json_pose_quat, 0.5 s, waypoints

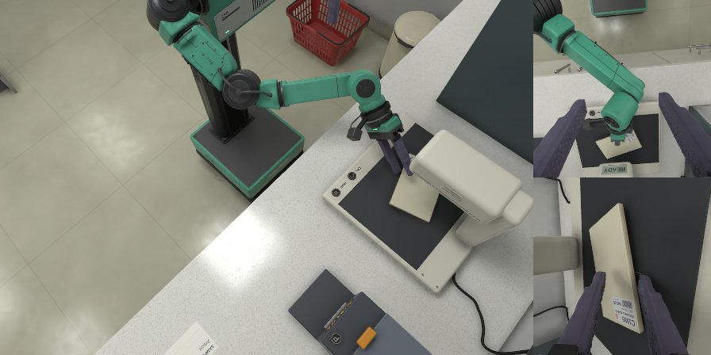R 703 -44 973, 78 -11 -62, -62 6 -78, 36. L 436 -3 1275, 0 0 -100, 0 100 0, 80. Camera 751 -511 1777, -31 25 -92, 71 70 -5
{"right": {"position": [0.703, -0.044, 0.973], "rotation": [0.280, -0.597, 0.673, -0.334], "gripper": 0.036}, "left": {"position": [0.436, -0.003, 1.275], "rotation": [0.001, 0.000, -1.000, 0.000], "gripper": 0.080}}

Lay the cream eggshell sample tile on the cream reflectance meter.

{"right": {"position": [0.625, -0.034, 0.999], "rotation": [0.272, -0.595, 0.686, -0.318]}, "left": {"position": [0.436, -0.004, 1.275]}}
